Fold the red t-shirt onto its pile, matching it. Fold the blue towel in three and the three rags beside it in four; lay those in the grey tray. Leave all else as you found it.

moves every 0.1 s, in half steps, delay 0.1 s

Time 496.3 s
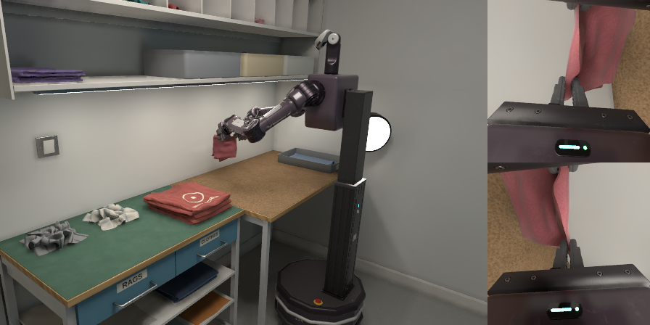C516 R488623805460550577476414544004e583575802 L463623792461551576524586455012e515586666

hold
hold
L504498500
hold
hold
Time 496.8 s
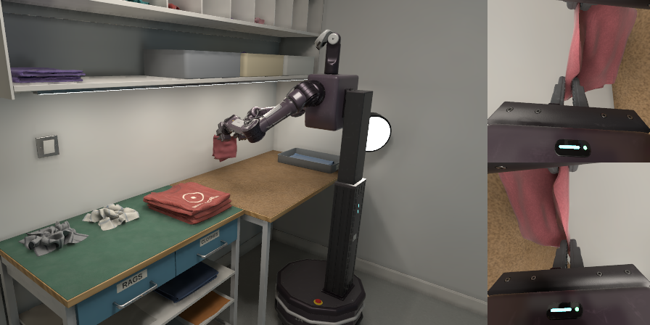C516 R488623805460550577476414544004e583575802 L463623792460551576524586455012e515586666

hold
hold
hold
hold
hold
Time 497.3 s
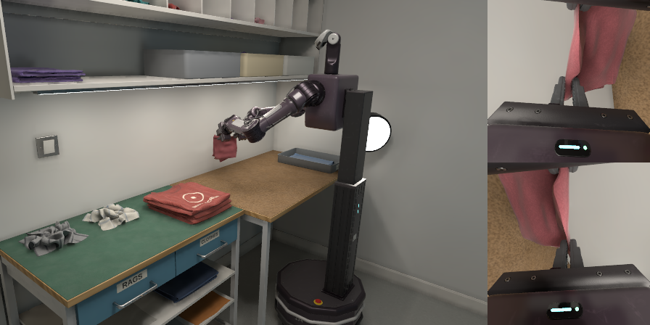C516 R488623805460550577476414544004e583575802 L463623792461551576524586455012e515586666

hold
hold
hold
hold
hold
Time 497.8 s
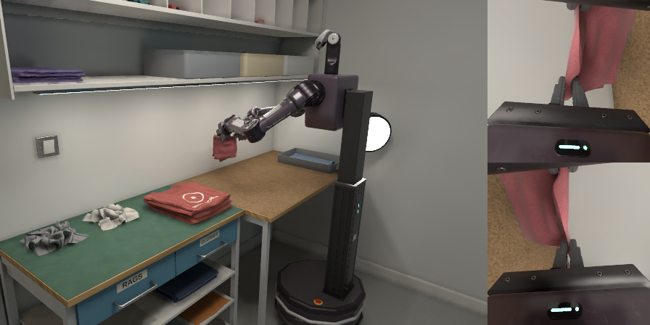C516 R488623805460550577476414544004e583575802 L463623792461551576524586455012e515586666

B500500498
B500502489
B500505475
B500507459
B499509446
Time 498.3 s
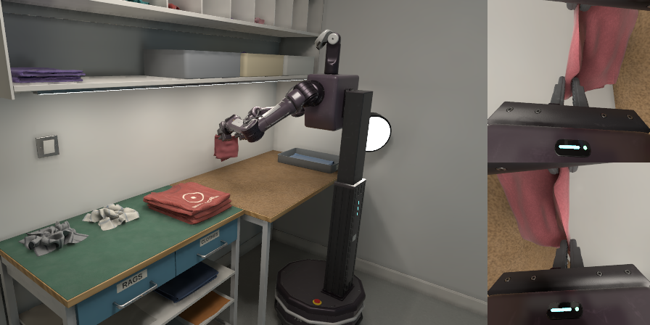C516 R491623809463550578477414545004e586575803 L465623797463551578522586454012e513586669

B499511437
B500513432
B500513431
B500512434
B500510441
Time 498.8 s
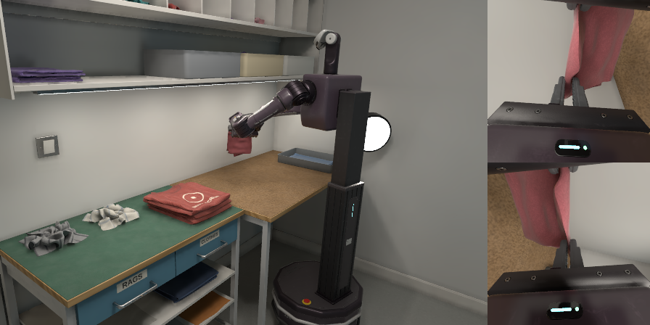C516 R514623833483550585489414549004e605575804 L486623828483551584511586450012e502586692

B500508451
R504498499 B499506464
B500504479
B500501491
B500500491
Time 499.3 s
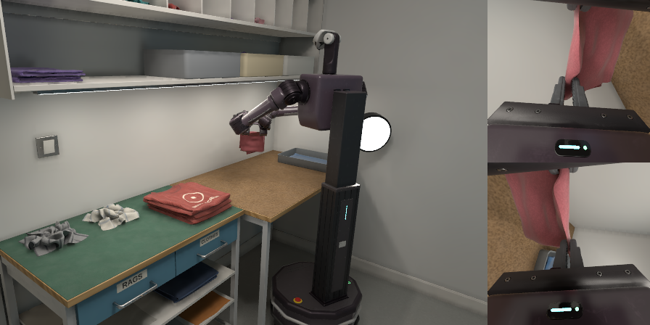C516 R533623846497550586497414550004e618575803 L505623846497551586502586449012e498586709

B500500480
B500500466
B500500454
B500501445
B500501437
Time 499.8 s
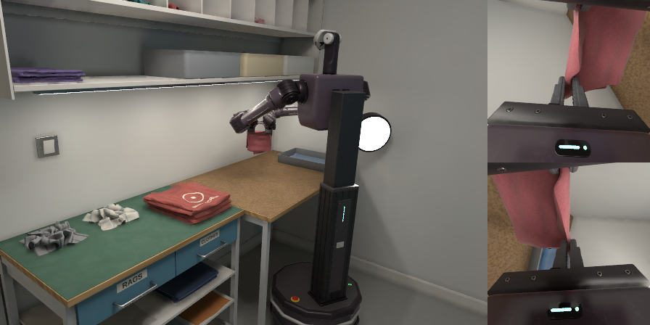C516 R547623853506550586502414550004e627575802 L519623855506551586497586449012e499586720

B500501431
B500501427
B500501426
B500501426
B500501429
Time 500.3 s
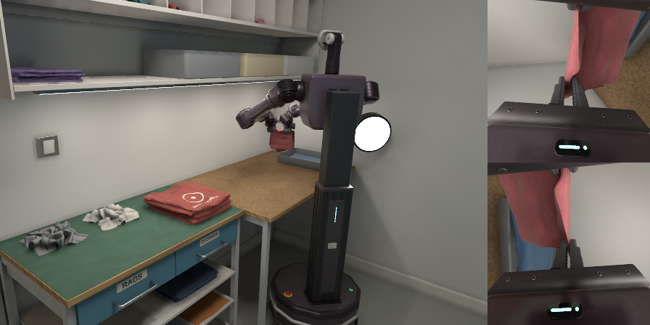C516 R588623866528550582515414548004e652575795 L561623875528551581484586452012e506586750

B500500433
B500500440
B500501450
B500501460
R499498496500502500500 B500500471
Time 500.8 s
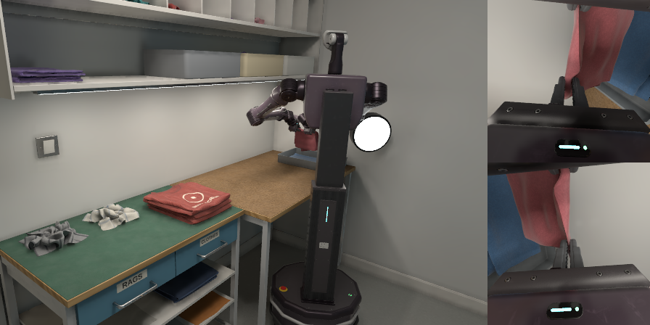C516 R628623867547550572526414543004e672575783 L604623883547551572473586457012e520586775

B500500484
hold
hold
hold
hold
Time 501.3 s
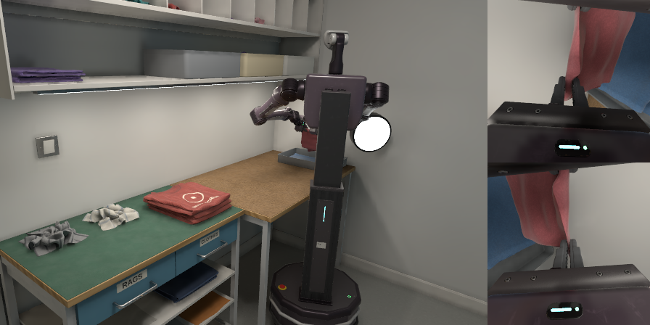C516 R636623866552550569529414541004e676575780 L614623883551551569470586459012e524586780

hold
hold
hold
hold
hold
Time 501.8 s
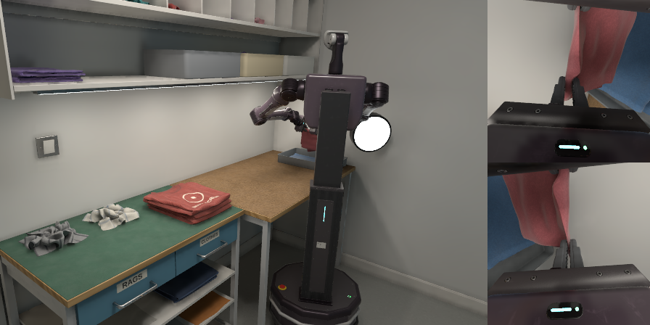C516 R636623866552550569529414541004e676575780 L614623883551551569470586459012e524586780

hold
hold
hold
hold
hold
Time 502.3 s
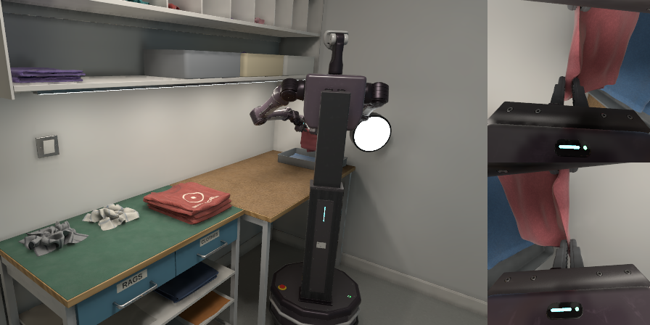C516 R636623866552550569529414541004e676575780 L614623883551551569470586459012e524586780

hold
hold
hold
hold
R504498500 L504500500
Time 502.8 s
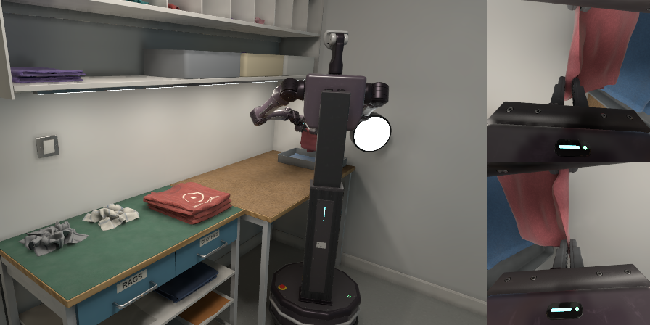C516 R636623866552550569529414541004e676575780 L614623883551551569470586459012e524586780

R508500505 L508500505
R513502511 L511500511
R517502516 L515502516
R518502518502500502500 L514504517
R518504518 L516504518502500500500
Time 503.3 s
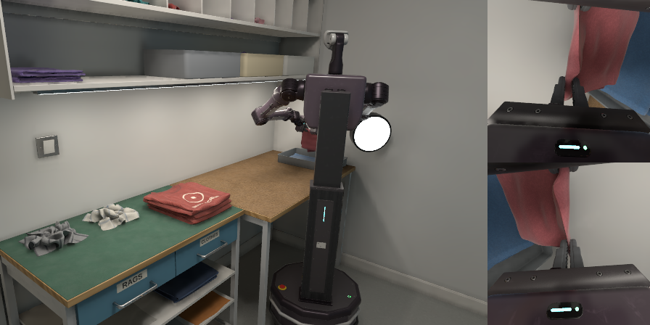C516 R638624869552550569529414541004e676574781 L616624886551551569470586459012e527586782

R518504518 L516504520
R518504518 L518504520
R518506518 L518504520
R518506520 L518504520
R518506520502500502500 L516506518502500500500
